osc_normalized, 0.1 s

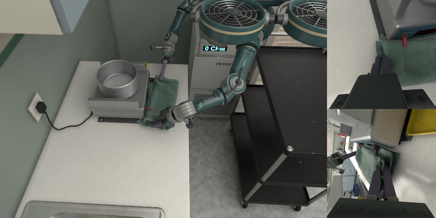R 399 207 942, 18 85 -50, 14 -53 -84, 6. L 410 485 937, 56 -24 -79, -17 -97 17, 6. Camera 338 1072 1796, 4 -62 -79, -100 -5 0

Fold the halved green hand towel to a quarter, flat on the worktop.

[0.000, 0.000, 0.000, 0.000, 0.000, 0.000, 0.83, 0.003, 0.008, 0.003, 0.000, 0.000, 0.000, 0.48]
